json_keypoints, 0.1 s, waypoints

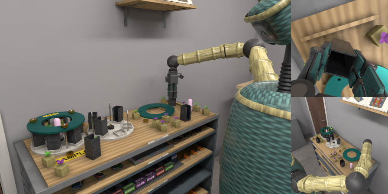R 704 -540 975, 0 0 -100, -68 73 0, 44. Base. Camera 46 690 1362, 56 -78 -28, -81 -59 0
{"arm": {"points": [704.0, -540.0, 1095.3, 725.8, -563.2, 975.4, 682.7, -516.5, 975.3]}, "base": [0.0, 0.0, 0.000]}

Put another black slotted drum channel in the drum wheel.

{"arm": {"points": [704.0, -539.5, 1109.9, 723.3, -560.3, 989.8, 684.5, -517.6, 990.0]}, "base": [0.2, 0.0, 0.000]}
